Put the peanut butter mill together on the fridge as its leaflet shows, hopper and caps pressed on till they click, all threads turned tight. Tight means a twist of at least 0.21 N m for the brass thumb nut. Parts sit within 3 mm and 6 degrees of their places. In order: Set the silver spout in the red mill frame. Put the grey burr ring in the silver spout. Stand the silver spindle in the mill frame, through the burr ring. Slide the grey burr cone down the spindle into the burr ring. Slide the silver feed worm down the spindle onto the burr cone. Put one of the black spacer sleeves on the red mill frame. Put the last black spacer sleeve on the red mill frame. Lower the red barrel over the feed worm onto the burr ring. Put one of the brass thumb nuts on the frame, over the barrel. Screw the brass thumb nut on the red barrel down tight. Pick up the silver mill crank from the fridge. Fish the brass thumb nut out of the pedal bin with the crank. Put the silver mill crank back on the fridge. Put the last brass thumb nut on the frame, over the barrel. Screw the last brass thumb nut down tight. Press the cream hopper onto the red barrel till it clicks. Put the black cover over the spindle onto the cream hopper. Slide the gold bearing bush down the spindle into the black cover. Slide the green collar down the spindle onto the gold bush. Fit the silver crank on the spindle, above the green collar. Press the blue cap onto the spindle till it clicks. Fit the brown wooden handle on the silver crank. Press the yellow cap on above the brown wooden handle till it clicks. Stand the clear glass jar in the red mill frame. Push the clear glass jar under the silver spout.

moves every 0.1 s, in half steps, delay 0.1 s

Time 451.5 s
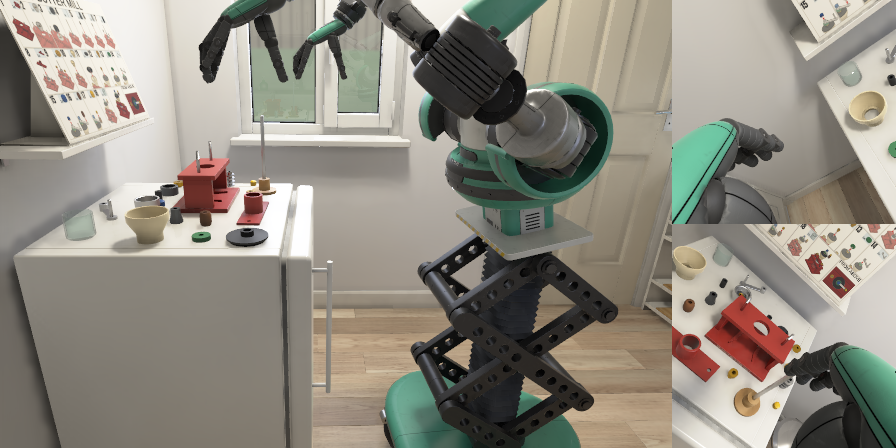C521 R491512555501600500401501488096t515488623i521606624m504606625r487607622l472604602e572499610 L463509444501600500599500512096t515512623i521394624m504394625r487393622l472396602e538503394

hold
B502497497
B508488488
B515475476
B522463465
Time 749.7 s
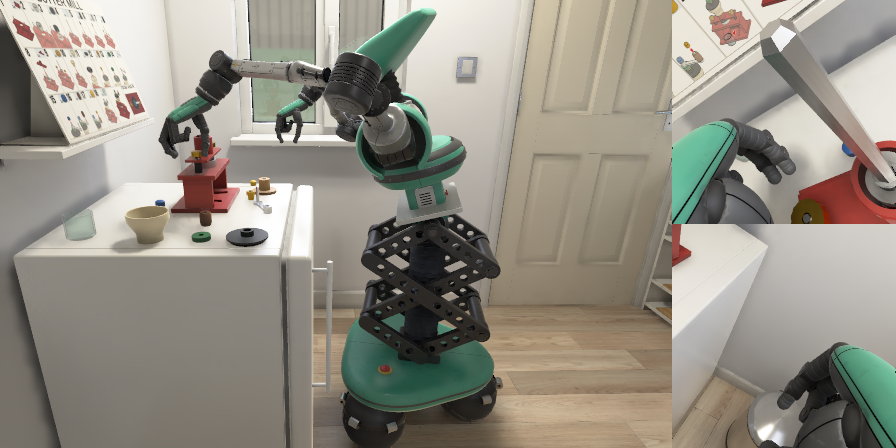C521 R462567629501599485400500497017t515524624i515570625m507543574r490541566l479539560e516565702 L410556517500600499598500521054t512493624i524424626m506424625r490460566l479461560e508513478

L472500500t498489500
L474500513t502489500
L482500522t505490499
L491498527t508492500
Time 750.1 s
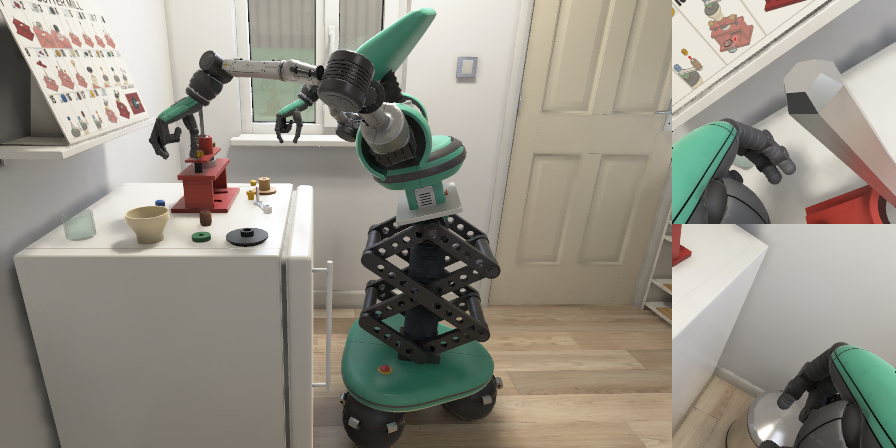C521 R462567628501599486400500497017t515524624i515570625m507543574r490541566l479539560e516565702 L405556518500600499598500521043t506482624i524424626m506424625r490460566l479461560e504511481

L502500532t510496500
L514500530t510501501
L521502524t509505501
L530502512t506509501
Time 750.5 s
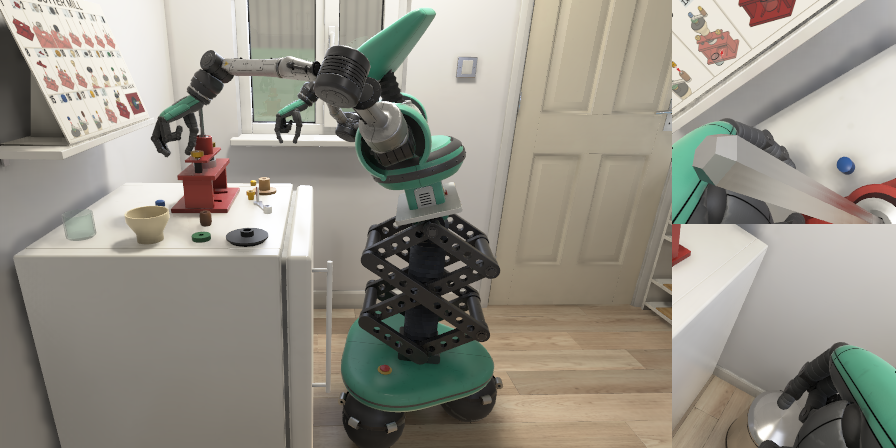C521 R461567629501599485400500497017t515524624i515570625m507543574r490541566l479539560e516565702 L406556523500600499598500521034t517473623i524424626m506424625r490460566l479461560e503510483

L531502501t502511501
L528502488t499512501
L523502477t496512501
L512500470t493509501
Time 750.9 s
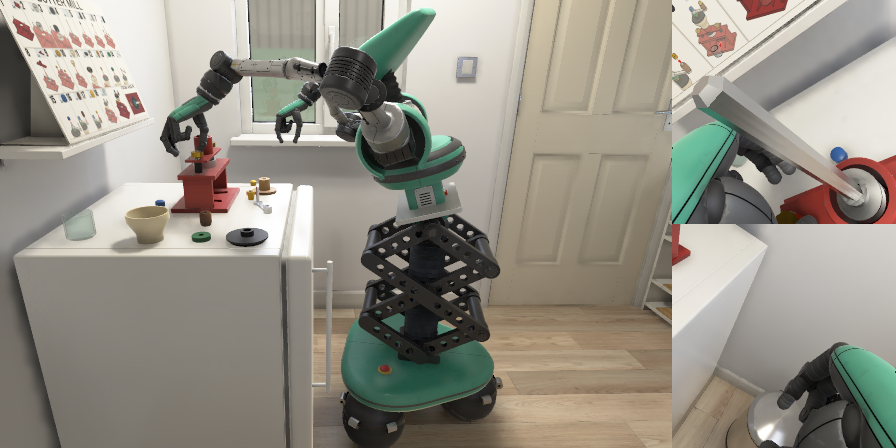C521 R462567629501599485400500497017t515524624i515570625m507543574r490541566l479539560e516565702 L411556523500600499598500521044t524483624i524424626m506424625r490460566l479461560e507511480

L501500469t491505501
L489502473t490500500
L483502478t491495500
L484500487t493491500
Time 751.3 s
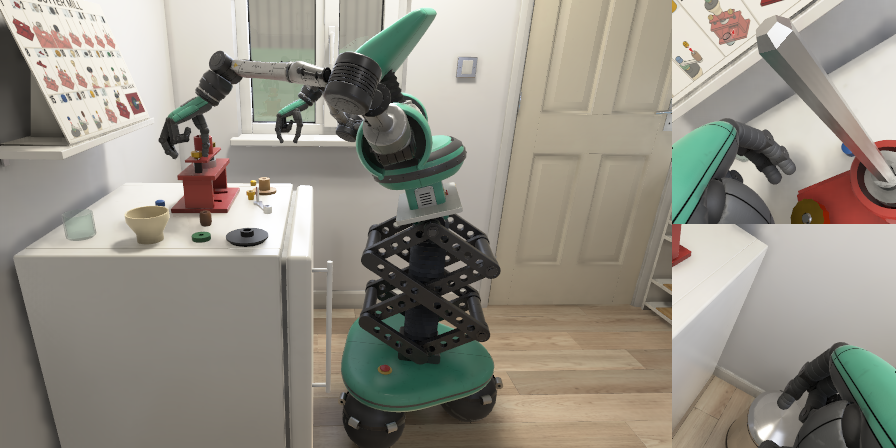C521 R462567629501599485400500497017t515524624i515570625m507543574r490541566l479539560e516565702 L410556517500600499598500521054t514493624i524424626m506424625r490460566l479461560e508513478

Lt497489500
Lt501490500
Lt503492499
Lt504494499
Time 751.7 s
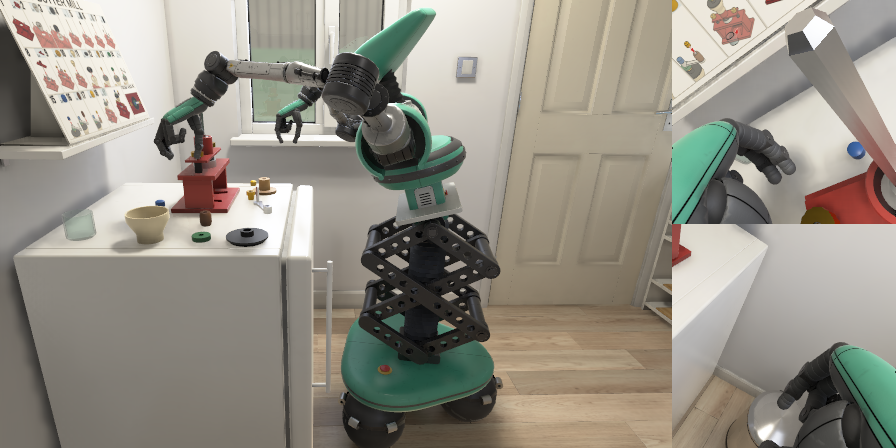C521 R462567629501599485400500497017t515524624i515570625m507543574r490541566l479539560e516565702 L409556516500600499598500521045t510484624i524424626m506424625r490460566l479461560e507513478

L494500502t505495500
L484500502t505496500
L479500509t506497500
L478500517t507497500
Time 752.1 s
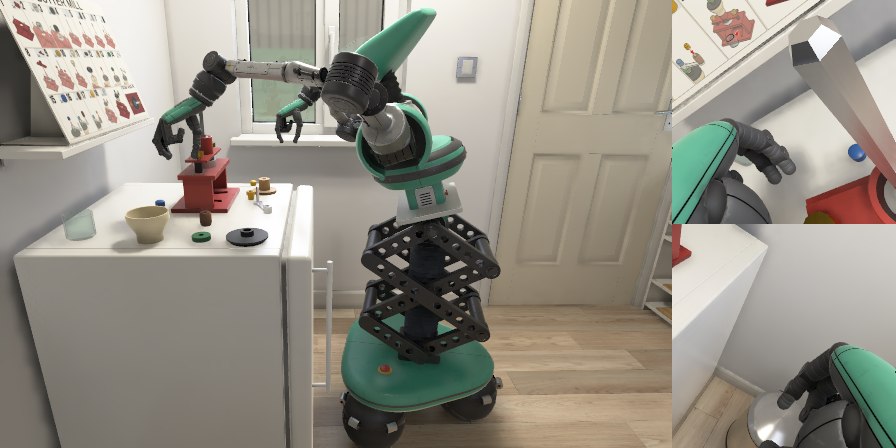C521 R462567628501599485400500497017t515524624i515570625m507543574r490541566l479539560e516565702 L407557517500600499598500521042t510481624i524424626m506424625r490460566l479461560e506512480

L486500527t508498500
L496500531t508501501
L509500531t508504501
L518502526t507508501
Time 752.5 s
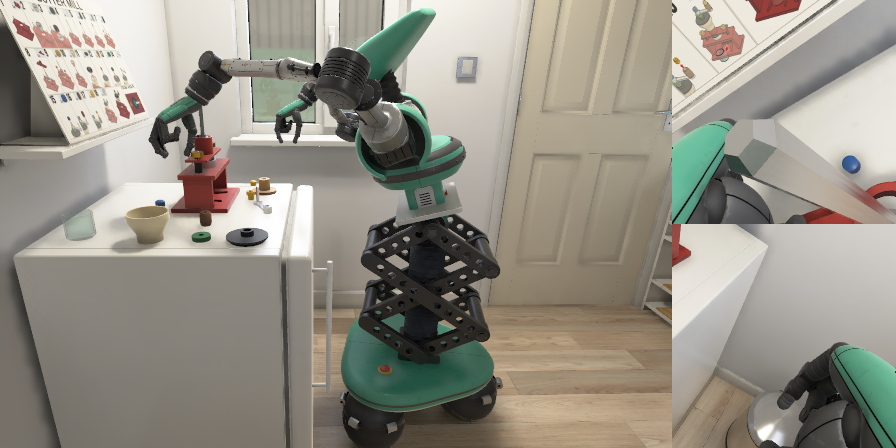C521 R461567629501599485400500497017t515524624i515570625m507543574r490541566l479539560e516565702 L405556522500600499598500521034t516473623i524424626m506424625r490460566l479461560e503510483

L525502516t504511501
L529502505t501512501
L529500492t497511501
L526500482t495509501
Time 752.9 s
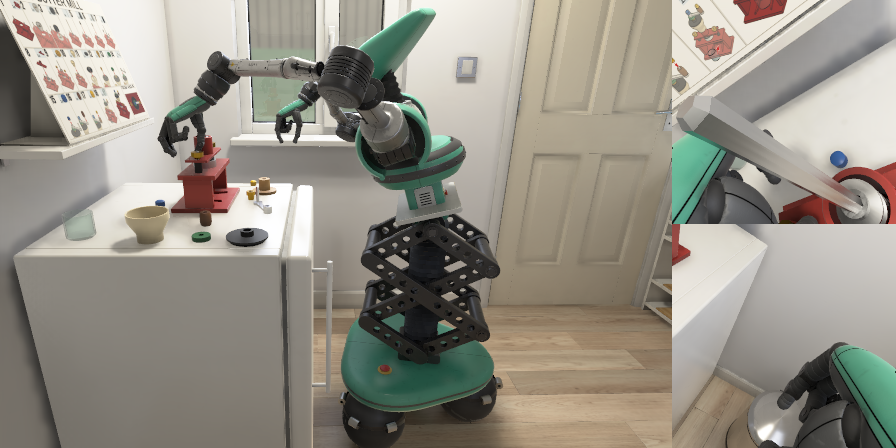C521 R462567629501599485400500497017t515524624i515570625m507543574r490541566l479539560e516565702 L410557524500600499598501521045t522484624i524424626m506424625r490460566l479461560e506511481

L516500475t493505500
L503500472t492501500
L493502472t493498500
L484500477t495495500
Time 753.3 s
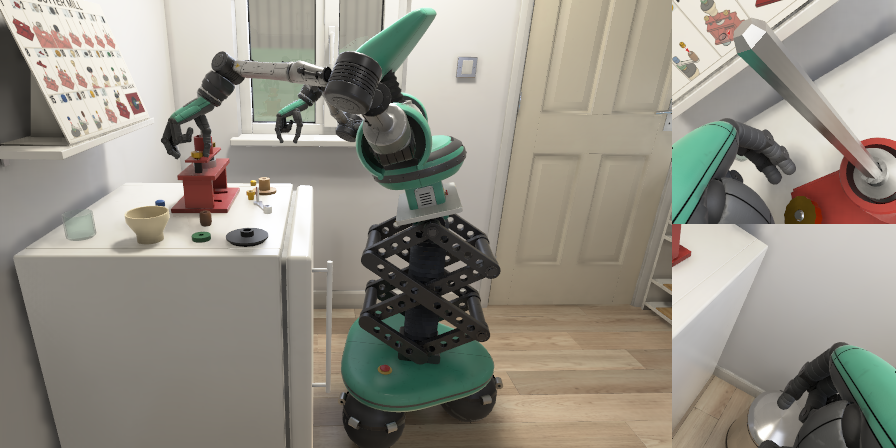C521 R462567629501599485400500497017t515524624i515570625m507543574r490541566l479539560e516565702 L412557518500600499598500521052t515491625i524424626m506424625r490460566l479461560e508513478

L476500486t497493500
L473498498t500493500
L473498508t502492500
L478498517t504493500
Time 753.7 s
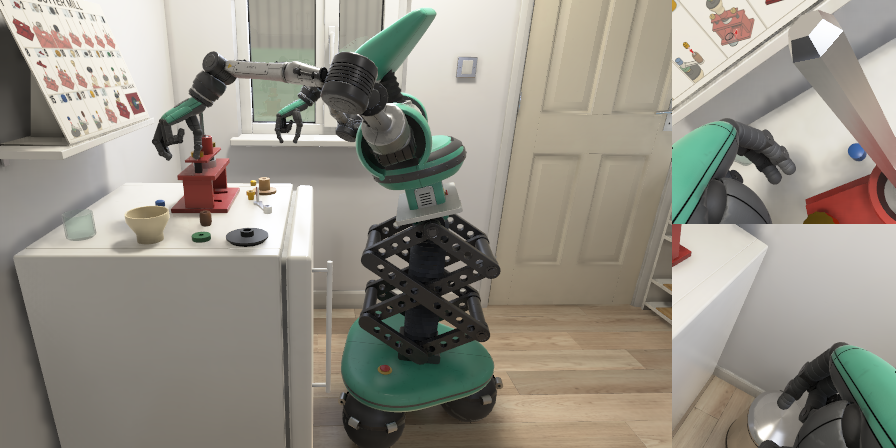C521 R462567628501599485400500497017t515524624i515570625m507543574r490541566l479539560e516565702 L407557517500600499598500521047t509486624i524424626m506424625r490460566l479461560e506512480

L487500526t507493500
L495500532t509495500
L508500532t510500500
L520502528t510505501
